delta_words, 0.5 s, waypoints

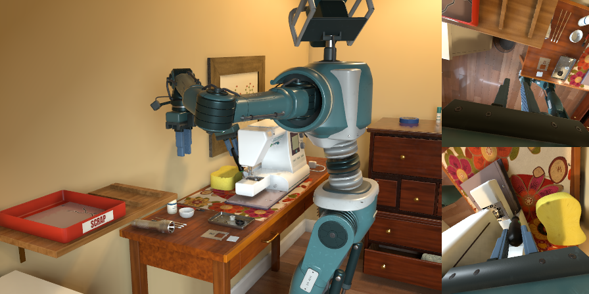R 55 437 1911, 33 94 -1, -74 26 62, 25. L -112 287 1286, 0 100 1, 48 0 88, 24. Base. Camera 1382, 0 21 98, 100 2 0

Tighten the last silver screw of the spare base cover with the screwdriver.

R up 1 away 2 tipaway 13 cw 36 close 25 L right 0 open 1 B500500500
